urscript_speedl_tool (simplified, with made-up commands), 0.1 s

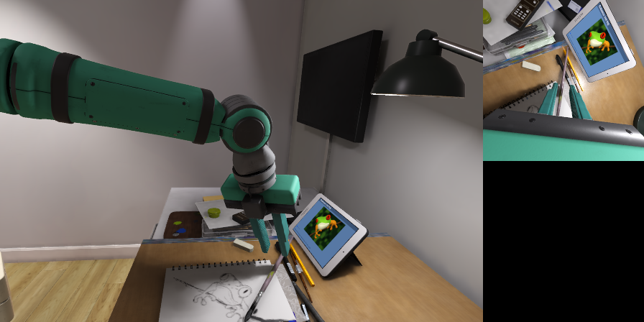R 82 298 447, 29 92 26, 89 -16 -42, 30. Camera 366, 1 27 96, 100 -5 0

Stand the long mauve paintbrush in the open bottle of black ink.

speedl(in_tool([0.000, -0.002, -0.007, 0.03, 0.00, 0.03]), a=5)
rq_move(195)
